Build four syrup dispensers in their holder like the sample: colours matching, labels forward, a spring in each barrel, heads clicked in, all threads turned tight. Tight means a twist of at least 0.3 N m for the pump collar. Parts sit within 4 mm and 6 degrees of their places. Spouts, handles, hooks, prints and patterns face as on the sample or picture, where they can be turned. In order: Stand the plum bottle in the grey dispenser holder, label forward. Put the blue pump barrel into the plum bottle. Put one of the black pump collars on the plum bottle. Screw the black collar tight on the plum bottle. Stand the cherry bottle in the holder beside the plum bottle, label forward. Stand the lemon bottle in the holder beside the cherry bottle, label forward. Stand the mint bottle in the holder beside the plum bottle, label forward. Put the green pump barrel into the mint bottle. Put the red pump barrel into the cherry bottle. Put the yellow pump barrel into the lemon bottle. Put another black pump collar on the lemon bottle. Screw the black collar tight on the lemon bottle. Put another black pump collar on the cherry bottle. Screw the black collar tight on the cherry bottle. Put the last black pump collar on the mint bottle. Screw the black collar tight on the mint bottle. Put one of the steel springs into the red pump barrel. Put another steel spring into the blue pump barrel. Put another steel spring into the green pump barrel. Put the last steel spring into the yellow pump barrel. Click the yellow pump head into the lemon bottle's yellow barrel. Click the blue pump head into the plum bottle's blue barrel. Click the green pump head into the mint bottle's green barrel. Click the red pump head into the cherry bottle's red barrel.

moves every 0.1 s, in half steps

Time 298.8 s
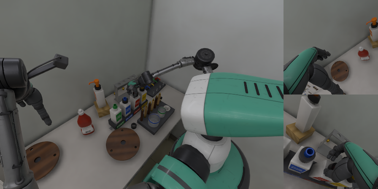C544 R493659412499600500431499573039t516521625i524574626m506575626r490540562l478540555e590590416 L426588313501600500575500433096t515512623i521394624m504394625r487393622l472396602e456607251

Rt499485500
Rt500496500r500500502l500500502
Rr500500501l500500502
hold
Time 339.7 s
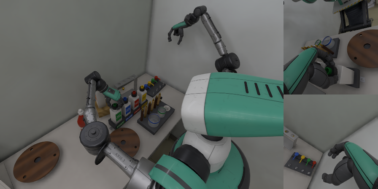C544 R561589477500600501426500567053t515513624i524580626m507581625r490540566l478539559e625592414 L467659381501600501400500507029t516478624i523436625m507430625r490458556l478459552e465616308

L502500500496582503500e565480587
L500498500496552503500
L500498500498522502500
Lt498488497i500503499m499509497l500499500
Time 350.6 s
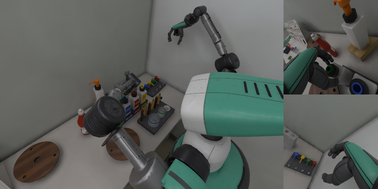C544 R561589477500600500426500567053t515513624i524580626m507581625r490540566l478539559e625593414 L468658383500600501597500525047t515484625i523422626m507422626r490460566l478461559e477585309

hold
hold
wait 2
L500502500
hold
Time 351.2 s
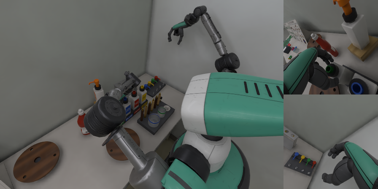C544 R561589477500600500426500567053t515513624i524580626m507581625r490540566l478539559e625593414 L468659383501600500597499525047t515484625i523422626m507422626r490460566l478461559e477585309

hold
hold
L497498495
L496498493
L497500495
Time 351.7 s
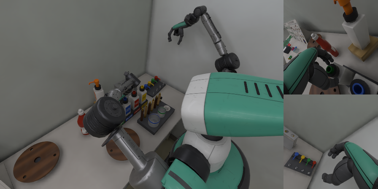C544 R561589477500600500426500567053t515513624i524580626m507581625r490540566l478539559e625593414 L468659382501600500597499525047t515484625i523422626m507422626r490460566l478461559e476585309

hold
L500500498
hold
Lt500497500i500503500m500503500
Lt500495500i500505500m500505500
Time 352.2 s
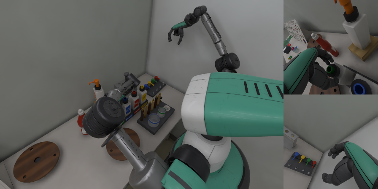C544 R561589477500600500426500567053t515513624i524580626m507581625r490540566l478539559e625593414 L467659382501600500597499525044t515483625i523424626m507424625r490460566l478461559e476585308

Lt500495500i500505500m500505500
Lt500495500i500505500m500505500
Lt500500499i500505500m500505500
Lt500501500i500505500m500506500
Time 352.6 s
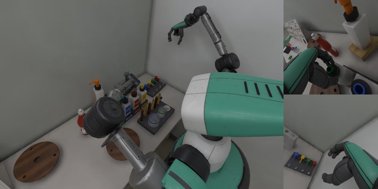C544 R561589477500600500426500567053t515513624i524580626m507581625r490540566l478539559e625593414 L467659382501600500597499525036t515480624i523430626m507429626r490460566l478461559e476585308

Li500506500m500500499
Lt501491499i500502499m500502499
Lt501482497i499504499m500505498r500500497l501500498
Li499504498m499507498
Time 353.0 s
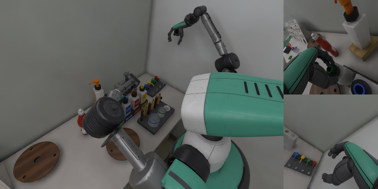C544 R561589477500600500426500567053t515513624i524580626m507581625r490540566l478539559e625593414 L467659382501600500597499525033t515478624i524431626m507430625r490460564l479461558e476585308

L500498500500504500500t501486497i499506498r500500497l501500497
L500500500500528500500t501485497i499508498m500509498r500500497e481504477
L500500500500556500500l500500498e462510453
L500500498500582500500r500500497l500500498
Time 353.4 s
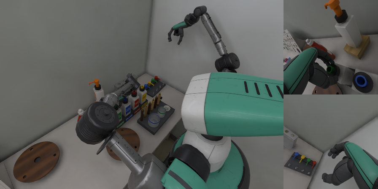C544 R561589477500600500426500567053t515513624i524580626m507581625r490540566l478539559e625592414 L467659382501600500600499498032t516478625i523431625m506431625r491460561l479461555e472586304

L500500498500600500500t500483496i499508498m500509497r500500497l500499498
L502500498500606500500t500482496i499509498l500499498e457508409
L502500498502608500500t500480495m499510497r499499498l500499498
L500500500502608500500t500479495i499510498l500499498e467524417
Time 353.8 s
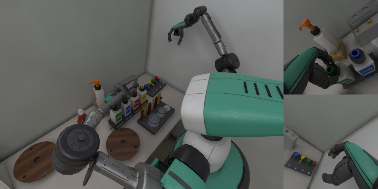C544 R561590477500600500426500567053t515513624i524580626m507581625r490540566l478539559e625593414 L468659382501600500570500428032t516478625i523431625m506431625r490460558l479459553e463589286

L500500498500606500500r500499498
L500500498500598500500t499479494m500510496r500499499
L498500500502590498500l500499499
L498500500502586498500
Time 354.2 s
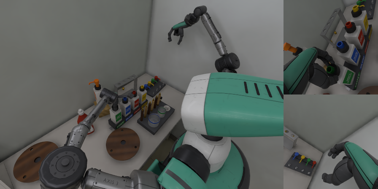C544 R561589477500600500426500567053t515513624i524580626m507581625r490540566l478539559e625593414 L468659382501600500507500400032t516478624i524431625m506431625r490459557l478458551e457596275

L500500500502586500500r500498499e481574498
L500500500500586500500e485582515
L498500500500580498500
L500500500500572498500
